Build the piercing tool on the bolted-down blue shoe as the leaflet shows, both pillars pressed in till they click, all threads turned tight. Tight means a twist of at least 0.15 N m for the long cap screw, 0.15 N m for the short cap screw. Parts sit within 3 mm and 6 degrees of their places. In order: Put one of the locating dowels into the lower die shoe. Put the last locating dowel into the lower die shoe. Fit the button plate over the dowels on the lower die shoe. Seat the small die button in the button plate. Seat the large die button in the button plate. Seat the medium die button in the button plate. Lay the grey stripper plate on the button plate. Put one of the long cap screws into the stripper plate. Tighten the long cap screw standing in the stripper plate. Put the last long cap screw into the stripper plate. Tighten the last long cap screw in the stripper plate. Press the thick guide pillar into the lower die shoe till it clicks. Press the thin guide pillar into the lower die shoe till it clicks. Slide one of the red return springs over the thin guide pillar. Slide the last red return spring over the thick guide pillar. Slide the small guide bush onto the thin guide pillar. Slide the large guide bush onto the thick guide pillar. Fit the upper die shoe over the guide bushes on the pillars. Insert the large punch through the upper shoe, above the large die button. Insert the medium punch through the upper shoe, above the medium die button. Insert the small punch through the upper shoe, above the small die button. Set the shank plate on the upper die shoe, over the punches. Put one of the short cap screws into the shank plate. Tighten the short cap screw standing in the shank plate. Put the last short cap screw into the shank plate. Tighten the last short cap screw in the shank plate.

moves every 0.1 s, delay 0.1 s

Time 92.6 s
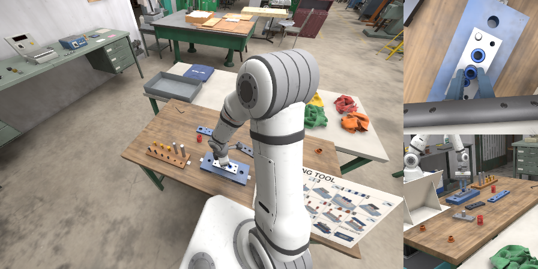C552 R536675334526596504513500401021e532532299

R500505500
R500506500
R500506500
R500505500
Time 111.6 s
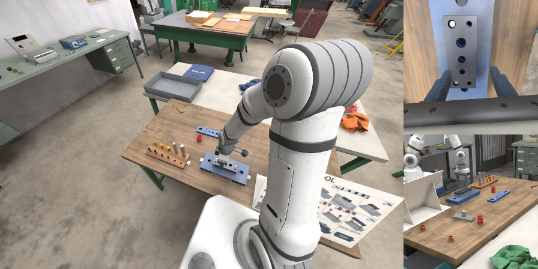C552 R527667330501600501476501403065e538525290

R453499484499481500500
R452502484500481501500
R451503485500481501500
R450503488500481501500
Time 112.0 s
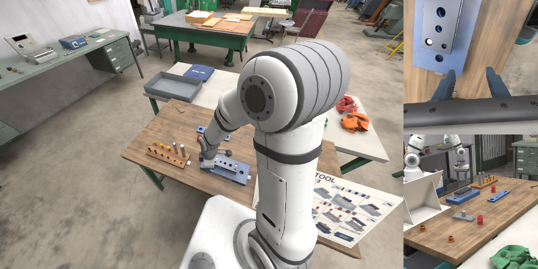C552 R506667324501600500504500400042e527526286

R450503493500481501500
R450503498499481501500
R450503504499480500500
R450504510500480500500
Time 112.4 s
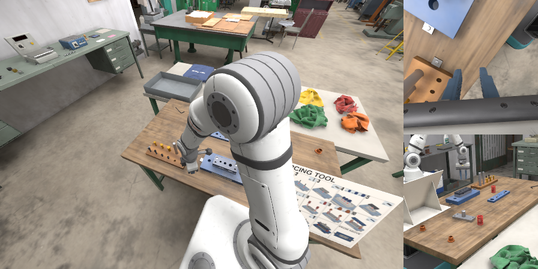C552 R485668322501600500533500405029e515530286

R451504515500481501500
R453503518500481501500
R455503522500481501500
R456503525500481501500
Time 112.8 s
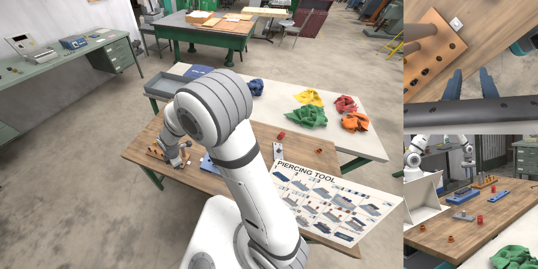C552 R464669330501600500558500419029e505538289

R457503528500481501500
R459503530500481500500
R460503531500481500500
R461502532500481501500
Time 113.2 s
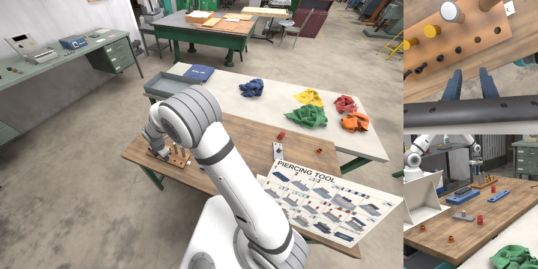C552 R446670342501600500579499438029e495549296

R464502532500482501500
R468502530500483501500
R476502523500487501500
R485501515500492500500
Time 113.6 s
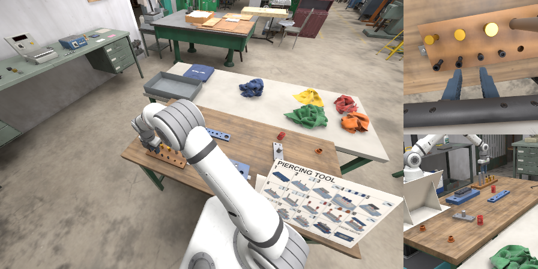C552 R433671355500600500591500459029e489561302

R493500507
hold
hold
hold
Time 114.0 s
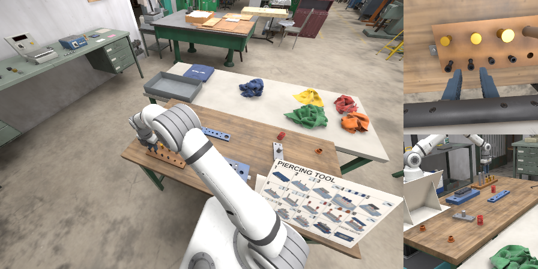C552 R431671357501600500592499462029e488563303

hold
R500507500
R501514500
R501517500
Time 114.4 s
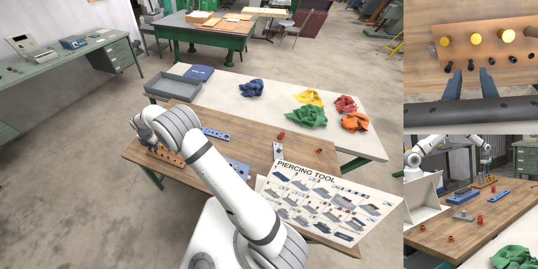C552 R431674357500600500592500462029e487565303

R500514500
R500508500
hold
hold
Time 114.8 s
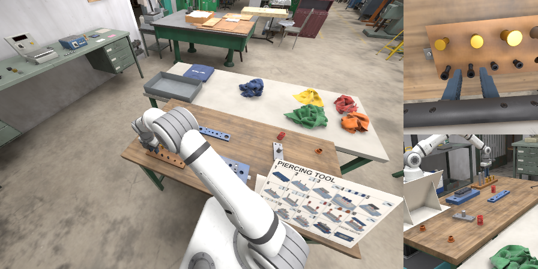C552 R431678357500600500592500462029e486567304

R500500499500500501471
hold
R500500500500500500500
hold
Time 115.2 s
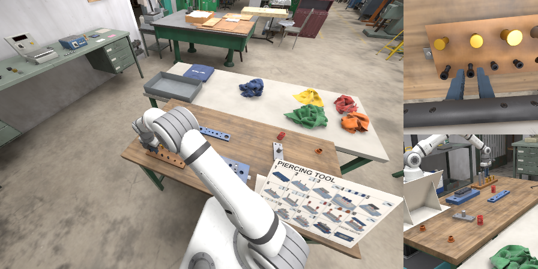C552 R431678356500600500592500462013e487567304

hold
hold
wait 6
R500491500
R502481499500499500500
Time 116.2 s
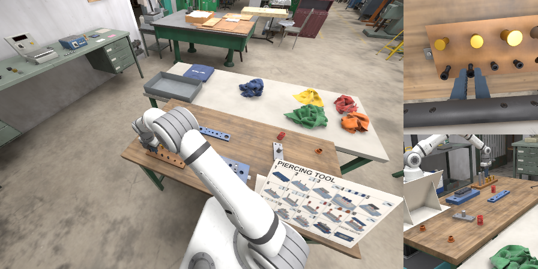C552 R431677356500600500592500462011e487566304

R508472496500493500500
R516469491500486500500
R528473484500476500500
R539481477500468500500
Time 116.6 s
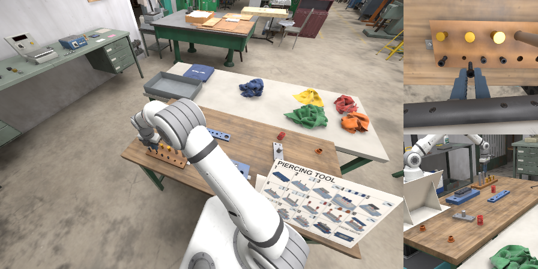C552 R438666353500600500598500482011e493554299

R545488474499464500500
R547492474499464500500
R548495475499464499500
R549495477500463499500
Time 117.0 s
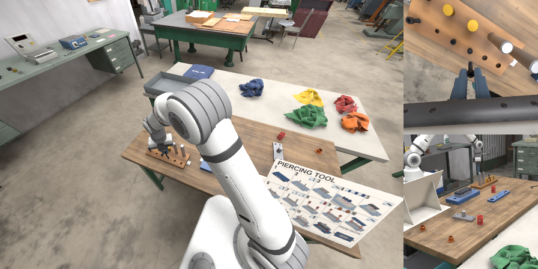C552 R457662342500600500594500534011e504540293

R550495481500463500500
R551495485499463500500
R553495489499463500500
R553495493500463500500
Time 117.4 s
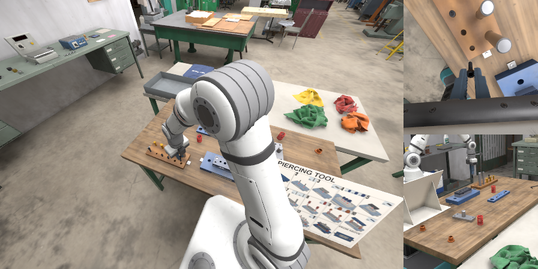C552 R480660335499600500562501578011e517530288

R553495497500463500500
R553495500500463499500
R553496503500463499500
R553497504500464500500
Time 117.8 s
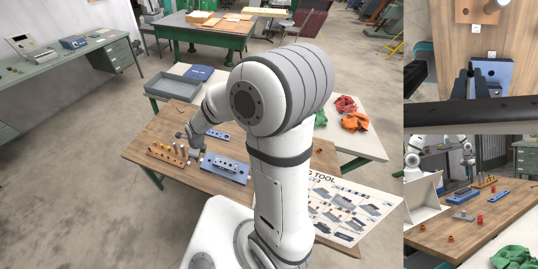C552 R502658334500600500512500599011e529525285

R550500505500465500500
R545503505500468499500
R532507504500476499500
R517509502500484500500
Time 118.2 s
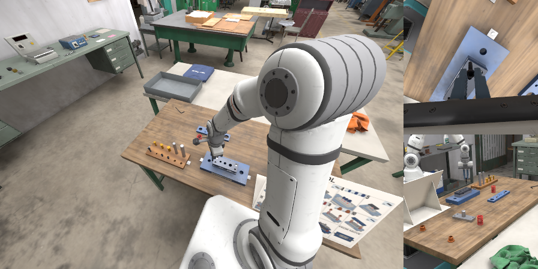C552 R521659336500600500468500595011e537524286

R506507501500492500500
hold
hold
hold
R500501500
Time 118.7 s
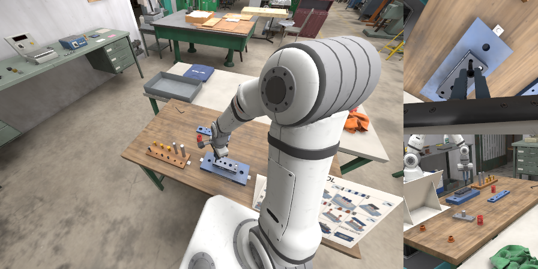C552 R523661336500600500462500592011e538525288

R500503500
R500505500501500500500
R500506500
R500506500501500499500
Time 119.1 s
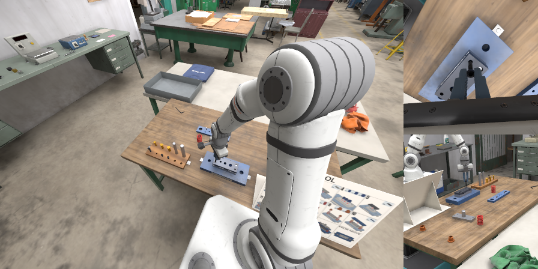C552 R523663336500600501462499592011e537525289

R500506500
R500506500
R500505499
R500505500
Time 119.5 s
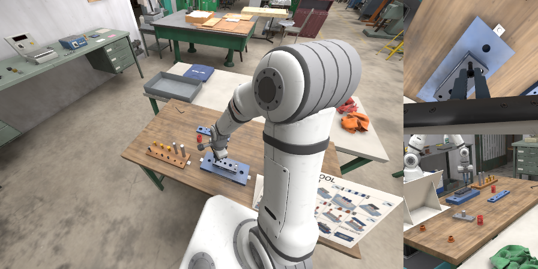C552 R523666336501600501462499592011e536527291

R500506500
R500506500
R500505500
R500505499
